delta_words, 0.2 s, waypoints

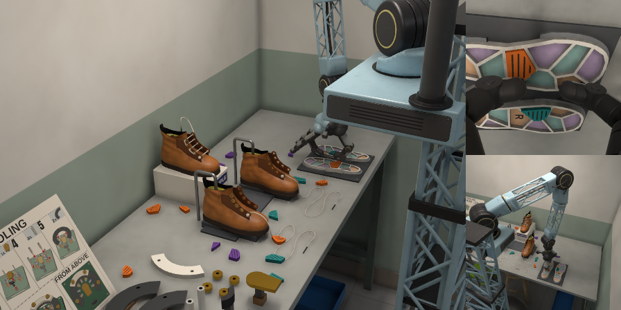R 314 894 1740, -1 99 10, -90 -6 42, 35, tips 0 -31 158, 30 122 159, 0 28 160, -30 122 159. Camera 945, -1 45 89, 100 3 0

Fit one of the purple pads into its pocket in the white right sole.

R left 41 away 35 tipnear 2 ccw 1t500500500i500502498m500500500r500501498
